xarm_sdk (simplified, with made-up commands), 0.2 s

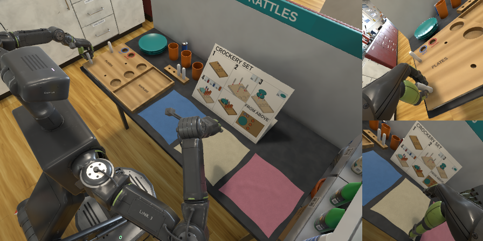R 419 -284 1001, -1 0 -100, 99 16 -1, 96, tips 15 -12 123, 21 106 124, 4 106 125, -13 107 122, -28 104 102. L 344 586 872, 0 -1 -100, -99 -10 0, 9, tips 14 -33 124, 23 -56 125, 6 -58 124, -10 -43 56, -22 -42 51. Base. Camera 68 -571 1753, 37 44 -82, 76 -65 0
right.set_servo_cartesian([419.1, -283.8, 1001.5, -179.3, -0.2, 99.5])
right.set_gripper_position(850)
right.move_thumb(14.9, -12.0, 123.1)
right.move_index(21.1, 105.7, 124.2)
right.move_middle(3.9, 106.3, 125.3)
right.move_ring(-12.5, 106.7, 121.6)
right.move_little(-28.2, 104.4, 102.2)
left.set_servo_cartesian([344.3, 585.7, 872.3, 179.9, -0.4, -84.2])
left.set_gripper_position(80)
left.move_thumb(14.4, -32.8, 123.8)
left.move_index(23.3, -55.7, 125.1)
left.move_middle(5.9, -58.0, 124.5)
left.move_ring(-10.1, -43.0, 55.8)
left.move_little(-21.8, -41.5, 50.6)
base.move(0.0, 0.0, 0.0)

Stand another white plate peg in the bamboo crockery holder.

right.set_servo_cartesian([419.1, -283.9, 1001.3, -179.3, -0.2, 99.5])
left.set_servo_cartesian([344.4, 585.9, 872.5, 180.0, -0.3, -84.3])
left.set_gripper_position(0)
left.move_thumb(17.1, -48.7, 118.3)
left.move_index(21.0, -45.3, 120.5)
left.move_middle(5.8, -52.6, 122.1)
left.move_ring(-10.2, -43.3, 55.7)
left.move_little(-21.2, -41.1, 51.3)
base.move(0.0, -0.1, 0.0)
